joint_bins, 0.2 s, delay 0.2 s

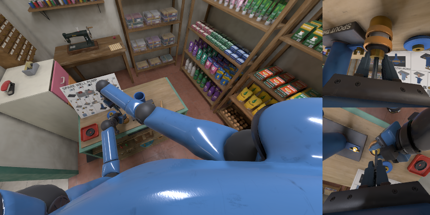R joints -40 58 33 0 -90 -2, 577 194 233, 0 0 -100, -67 74 0, 9. L joints 5 -1 93 23 -53 -33, 579 193 111, 66 -25 -71, 35 94 0, 30. Torso joints 820. Base. Camera 98 -16 901, 51 -13 -85, -24 -97 0

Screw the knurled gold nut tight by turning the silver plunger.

128 127 130 128 127 47 1 128 128 128 128 128 128 0 128 128 128 128
